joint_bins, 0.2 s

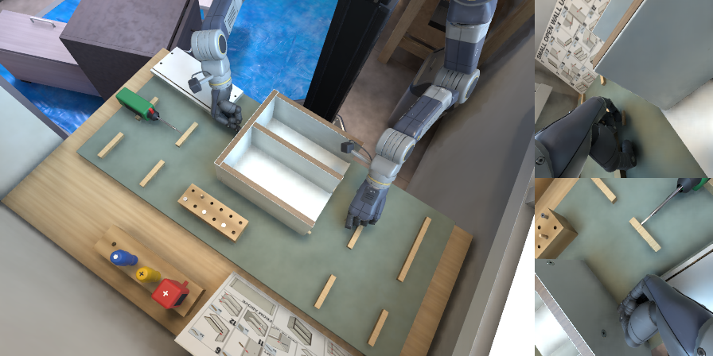R joints 62 26 -81 94 45 -77 98, 446 -75 71, 0 87 -50, 33 -47 -82, 0, tips 21 44 80, 17 48 124, 6 43 74, -10 40 67, -22 39 60. L joints 93 24 -101 97 3 -59 14, 458 323 22, -2 21 -98, -100 -5 1, 21, tips 17 -21 107, 17 -73 107, 6 -43 74, -10 -40 66, -21 -39 60. Torso joints 683. Base. Camera 800 183 840, -33 -14 -93, -55 83 7

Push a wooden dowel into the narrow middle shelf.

128 128 128 128 128 128 128 0 128 128 128 128 128 128 128 128 128 128 128 128 128 128 128 130 126 125 130 125 127 129 57 128 128 128 128 128 128 128 128 128 128 128 128 128 128 128 128 128 128 128
